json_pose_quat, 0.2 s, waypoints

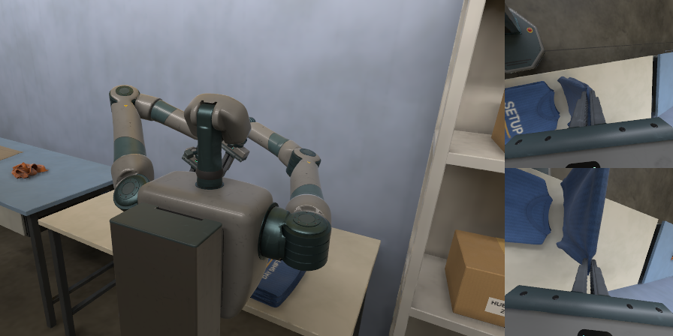R 640 295 1156, 2 44 -90, 5 90 44, 7. L 402 309 1156, 2 44 -90, 5 90 44, 7. Base. Camera -595 -384 1664, 87 37 -32, 41 -91 5
{"right": {"position": [0.640, 0.295, 1.156], "rotation": [0.005, 0.029, 0.974, 0.226], "gripper": 0.007}, "left": {"position": [0.402, 0.309, 1.156], "rotation": [0.004, 0.029, 0.974, 0.225], "gripper": 0.007}, "base": [0.000, 0.000, 0.000]}

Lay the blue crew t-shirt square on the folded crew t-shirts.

{"right": {"position": [0.637, 0.254, 1.117], "rotation": [0.003, 0.023, 0.974, 0.223], "gripper": 0.006}, "left": {"position": [0.398, 0.269, 1.116], "rotation": [0.005, 0.031, 0.974, 0.224], "gripper": 0.005}, "base": [-0.001, 0.000, 0.000]}
